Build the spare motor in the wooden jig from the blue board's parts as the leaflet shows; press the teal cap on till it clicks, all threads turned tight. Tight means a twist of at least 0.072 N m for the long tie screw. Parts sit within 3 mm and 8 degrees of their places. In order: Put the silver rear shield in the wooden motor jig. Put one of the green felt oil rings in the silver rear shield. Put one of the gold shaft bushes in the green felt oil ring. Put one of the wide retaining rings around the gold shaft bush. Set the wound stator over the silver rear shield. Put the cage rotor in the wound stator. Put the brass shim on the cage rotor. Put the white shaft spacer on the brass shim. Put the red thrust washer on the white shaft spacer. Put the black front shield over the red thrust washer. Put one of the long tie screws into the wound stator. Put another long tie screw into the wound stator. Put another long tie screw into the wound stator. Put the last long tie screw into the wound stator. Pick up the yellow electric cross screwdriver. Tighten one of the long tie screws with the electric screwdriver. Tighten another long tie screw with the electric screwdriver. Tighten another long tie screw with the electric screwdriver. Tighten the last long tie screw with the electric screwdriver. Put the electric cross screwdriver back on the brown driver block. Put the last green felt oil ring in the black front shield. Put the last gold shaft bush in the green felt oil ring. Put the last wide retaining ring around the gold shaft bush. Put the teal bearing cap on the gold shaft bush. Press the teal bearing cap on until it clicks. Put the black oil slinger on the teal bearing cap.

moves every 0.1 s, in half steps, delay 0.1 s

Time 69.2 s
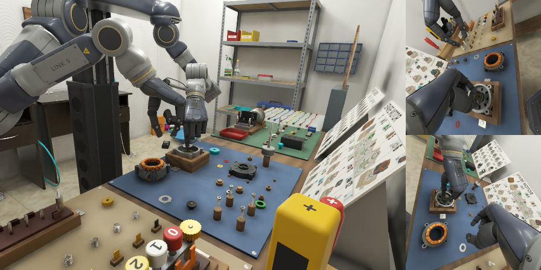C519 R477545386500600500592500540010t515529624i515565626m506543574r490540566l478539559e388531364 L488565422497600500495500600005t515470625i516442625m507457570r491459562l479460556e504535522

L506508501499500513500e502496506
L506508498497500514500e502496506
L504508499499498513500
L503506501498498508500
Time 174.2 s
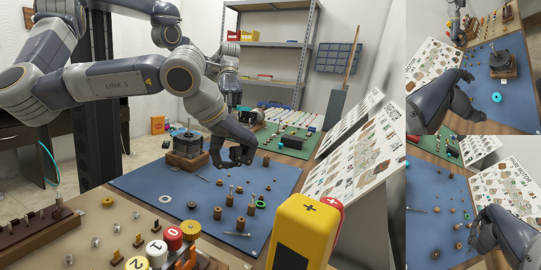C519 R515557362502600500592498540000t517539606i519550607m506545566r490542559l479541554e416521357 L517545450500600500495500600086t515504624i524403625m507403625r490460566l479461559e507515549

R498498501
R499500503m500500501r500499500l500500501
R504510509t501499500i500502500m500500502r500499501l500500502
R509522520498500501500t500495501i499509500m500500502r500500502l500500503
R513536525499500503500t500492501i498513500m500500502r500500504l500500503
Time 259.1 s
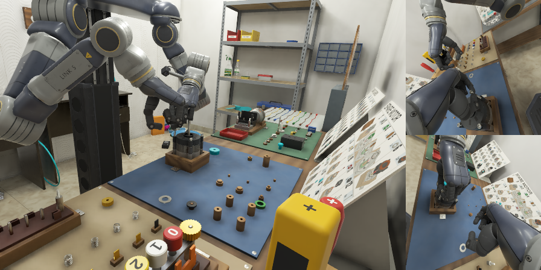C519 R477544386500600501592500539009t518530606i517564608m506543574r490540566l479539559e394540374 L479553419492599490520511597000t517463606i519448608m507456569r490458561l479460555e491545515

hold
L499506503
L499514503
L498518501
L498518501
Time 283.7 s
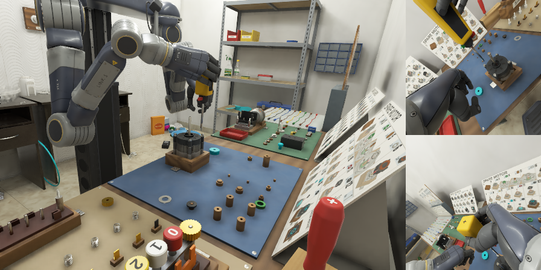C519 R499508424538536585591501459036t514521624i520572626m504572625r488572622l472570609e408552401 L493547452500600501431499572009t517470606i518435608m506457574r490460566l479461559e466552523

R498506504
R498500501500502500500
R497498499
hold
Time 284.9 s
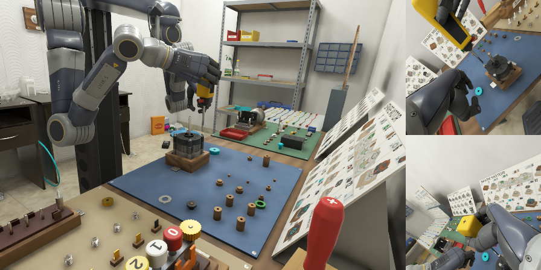C519 R500510425541536584590501456036t515521624i520572626m504572625r488572622l472569609e407553403 L493547452500600501431499572009t517470606i518435608m506457574r490460566l479461559e466552523

R498506501
R497508499
R497508499
hold
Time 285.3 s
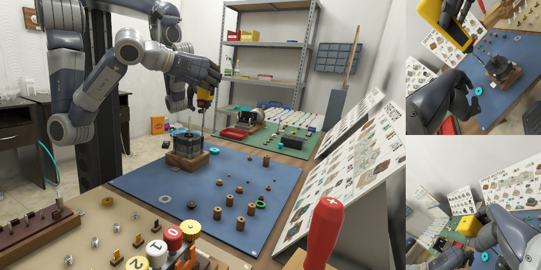C519 R500512425541536584590501456036t515521624i521572626m504572625r488572622l472569609e406554405 L493547452500600501431499572009t517470606i518435608m506457574r490460566l479461559e466552523

hold
R498500501
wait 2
R498502501
R498506501
R498508501
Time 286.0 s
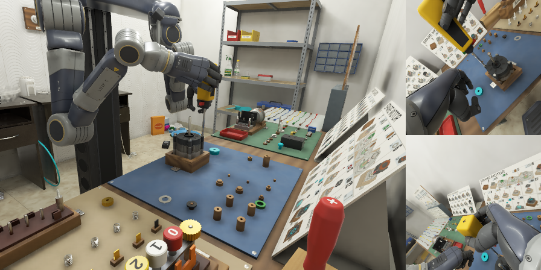C519 R500512425541536584590500456036t516521624i521572626m504572625r488572622l473569609e405554406 L493547452500600501431499572009t517470606i518435608m506457574r490460566l479461559e466552523

R497510499
hold
hold
hold
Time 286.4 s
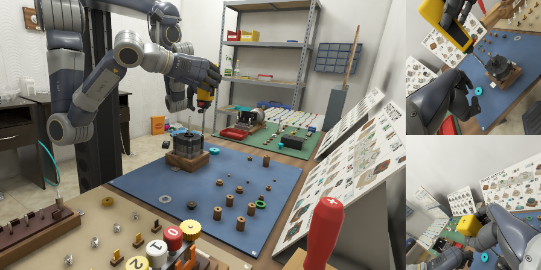C519 R500512425541535584590499456036t517521624i521572626m504572625r488572622l473569609e405554407 L493547452500600500431500572009t517470606i518435608m506457574r490460566l479461559e466552524

Rt501538486i499477493r500494499
R498508504
R498508504
hold
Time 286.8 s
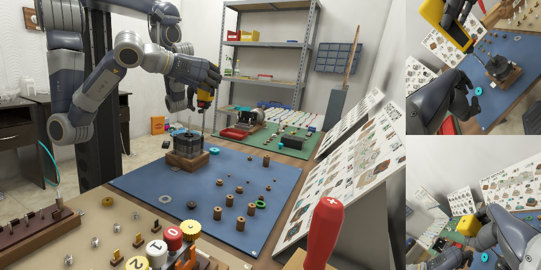C519 R500513425541535584590500456036t517521624i521572626m504572625r488572622l473569609e405554407 L493547452500600501431499572009t517470606i518435608m506457574r490460566l479461559e466552523

hold
hold
R498508501
hold
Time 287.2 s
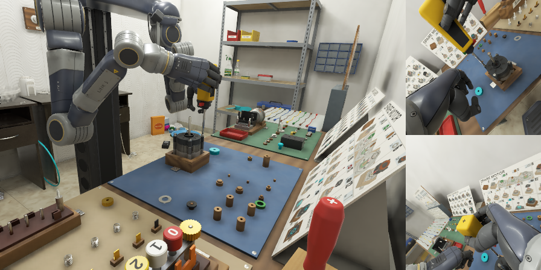C519 R500513425541535584590500456036t517521624i521572626m504572625r488572622l473569609e405554407 L493547452500600501431500572009t517470606i518435608m506457574r490460566l479461559e466552523

hold
Rt500538486
R498508501
hold
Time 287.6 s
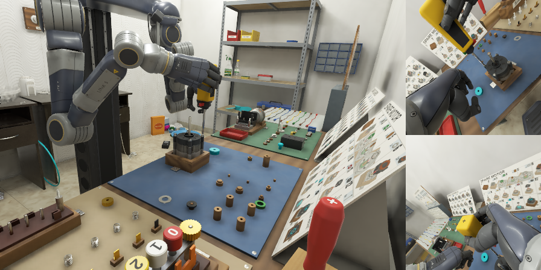C519 R500513425541535584590500456036t516521624i521572626m504572625r488572622l473569609e405554407 L493547452500600501431500572009t517470606i518435608m506457574r490460566l479461559e466552523

hold
R497510502
hold
hold
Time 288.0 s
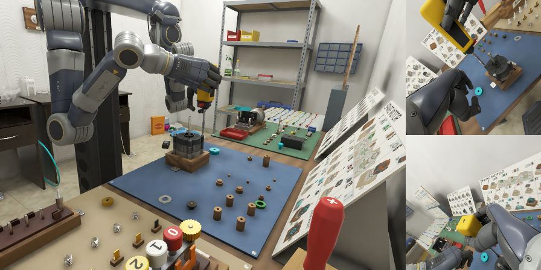C519 R500513425541535584590499456036t516521624i521572626m504572625r488572622l473569609e404554407 L493547452500600500431499572009t517470606i518435608m506457574r490460566l479461559e466552523

hold
hold
hold
R499510503t499538485
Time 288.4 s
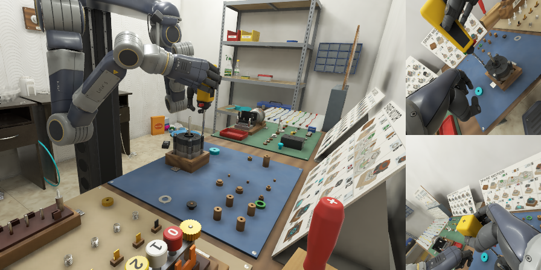C519 R500513425541535584590499456036t516521624i521572626m504572625r488572622l473569609e404554407 L493547452500600501431499572009t517470606i518435608m506457574r490460566l479461559e466552523

hold
hold
hold
hold
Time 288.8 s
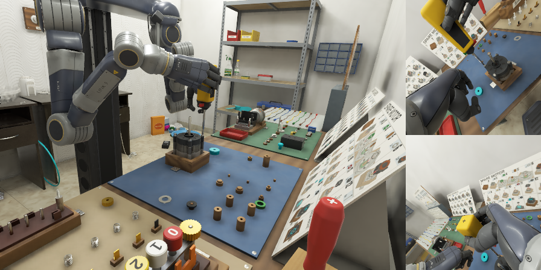C519 R500513425541535584590500456036t516521624i521572626m504572625r488572622l473569609e404554407 L493547452500600500431500572009t517470606i518435608m506457574r490460566l479461559e466552523

hold
hold
hold
hold
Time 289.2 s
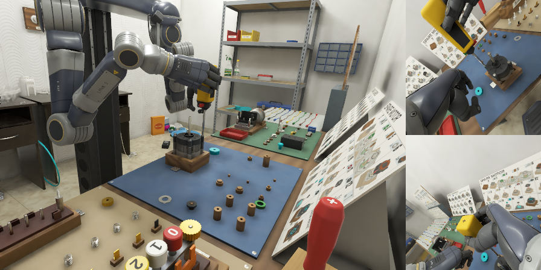C519 R500513425541535584590500456036t516521624i521572626m504572625r488572622l473569609e404554407 L493547452500600501431500572009t517470606i518435608m506457574r490460566l479461559e466552523

hold
hold
hold
hold
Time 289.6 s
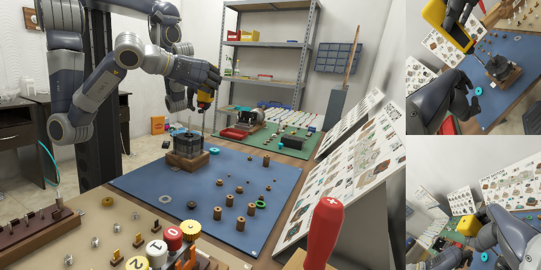C519 R500513425541535584590500456036t516521624i521572626m504572625r488572622l473569609e404554407 L493547452500600501431499572009t517470606i518435608m506457574r490460566l479461559e466552523

hold
Rt499537486i499477492r501493498
hold
R499510503
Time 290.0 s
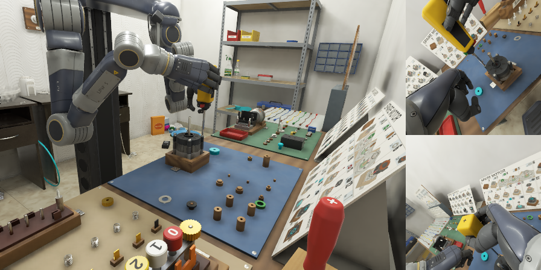C519 R500513425540535585591500458035t514522623i521572626m504573626r489574622l473571609e404554407 L493547452500600501431499572009t517470606i518435608m506457574r490460566l479461559e466552523

Rm501486495l500499500
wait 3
Rt501536487l500498500
hold
hold
R500506500
R500504500498502501500
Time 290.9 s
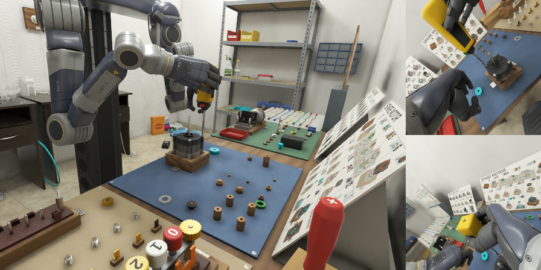C519 R500513425539535585591500458035t515522623i521572626m505573626r489573622l473571609e405554407 L493547452500600501431500572009t517470606i518435608m506457574r490460566l479461559e466552523

R500504500498488501500
R503504501498474501500
R503504501498466501500
R501504502500466500500
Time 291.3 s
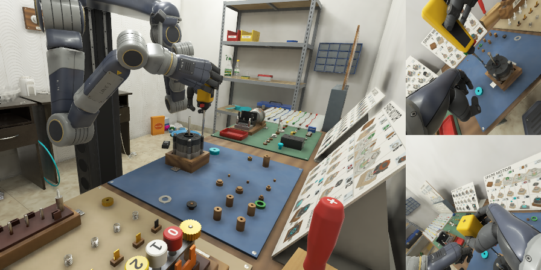C519 R500513425530536588595500468036t515521624i521572625m505572625r489572622l473570609e408553402 L493547452500600500431500572009t517470606i518435608m506457574r490460566l479461559e466552523

R500502500500480500500
R498500501
R497498502500498500500
R497494502t501538486i499478493m499488496r500494499
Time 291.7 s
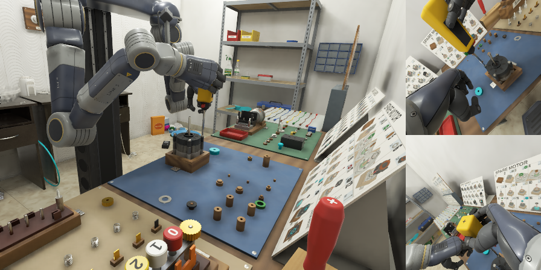C519 R500513425516536592598501483036t515521624i521571625m505572625r489572622l473569609e412551396 L493547452500600501431499572009t517470606i518435608m506457574r490460566l479461559e466552523

R498492501
R498490501
R498490501
R497494502
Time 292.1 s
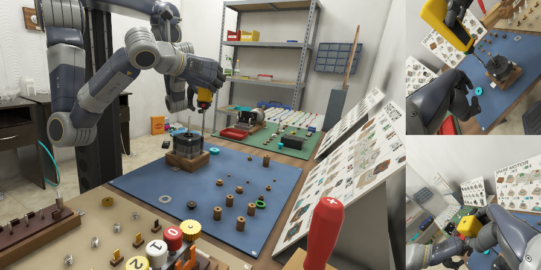C519 R500512425515536592599501483036t514521624i520571625m504572625r488572622l472569609e413550395 L493547452500600501431499572009t517470606i518435608m506457574r490460566l479461559e466552523

hold
hold
hold
R495490503500504500500 L502494503500504500500
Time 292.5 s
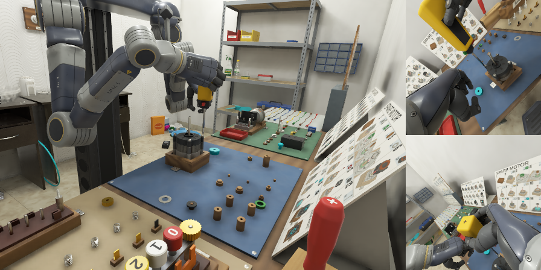C519 R500512425516536592599501483036t514521624i520571625m504572625r488572622l472569609e413550395 L493547452500600501431499572009t517470606i518435608m506457574r490460566l479461559e466552523

R490480507500508500500e497500495 L507490507500508500500
R479478515500512500500t504538486l501499500e487504506 L515492511497514499500
R468480520500518500500e477512526 L523496516499518498500
R459486528499522498500e467518547 L525500519500518500500
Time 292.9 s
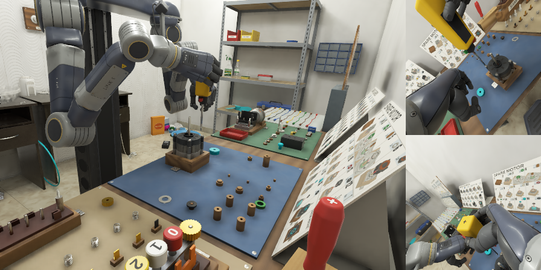C519 R497508427522536591597501476036t514521624i520571625m504572625r488572622l472569609e411551395 L496546454500600500437500577009t517470606i518435608m506457574r490460566l479461559e465552523

R454494532499522498500 L520504515500516500500
R459500528500520500500 L512506511500510500500
R467504523500516500500 L505506507500506500500
R480508514500510500500 L501504502
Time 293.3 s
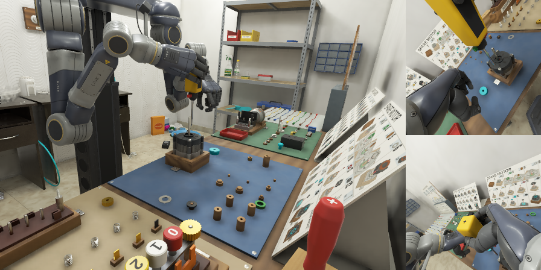C519 R489508433537536586592500460036t515521624i520571625m504572625r488572622l472569609e403554408 L500547457500600500445500583009t517470606i518435608m506457574r490460566l479461559e466551527

R489510505500506500500
R494506502
hold
hold
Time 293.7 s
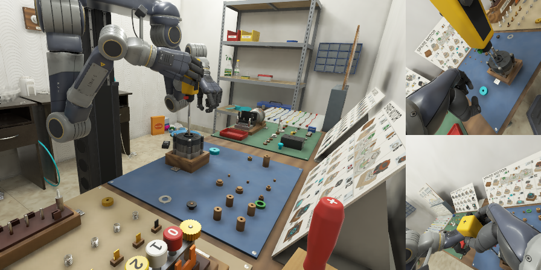C519 R488509434540536584590500457036t515521624i520571625m504572625r488572622l472569609e398555416 L500547457500600500445500584009t517470606i518435608m506457574r490460566l479461559e466551528

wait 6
R498502497
R497504495
R498506497
R497506499
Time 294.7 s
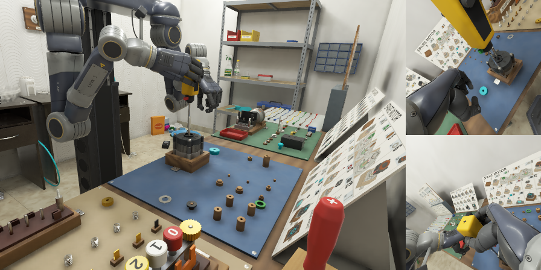C519 R488510433540536584590500457036t515521624i520571625m504572625r488572622l472569609e398555417 L500547457500600500445500584009t517470606i518435608m506457574r490460566l479461559e466551528

R498506501
R498506501
R496504501
hold
